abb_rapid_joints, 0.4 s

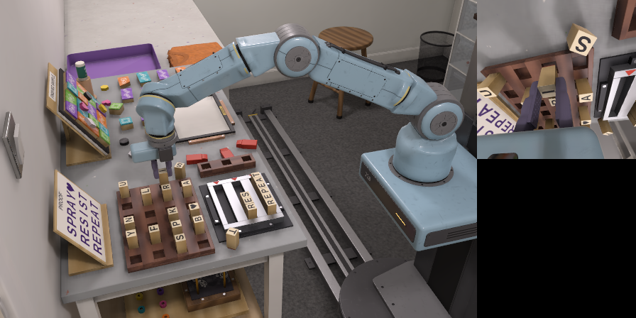R joints 8 57 2 58 -24 77 -120, 727 -79 48, 0 0 -100, -100 -4 0, 20. Torso joints 504. Base. Camera 779 939 794, -18 -79 -58, -97 25 -3
MoveAbsJ [7.7,56.9,2.0,57.6,-23.6,77.3,-119.7], vmax, fine, tool0;
g_MoveTo 20.3;
Set_torso [504.1];
Set_base [0.0,0.0,0.0];

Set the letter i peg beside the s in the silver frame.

MoveAbsJ [5.7,49.1,0.1,65.6,-21.7,77.0,-119.4], vmax, fine, tool0;
g_MoveTo 0.0;
Set_torso [505.1];
Set_base [0.1,-0.1,0.0];
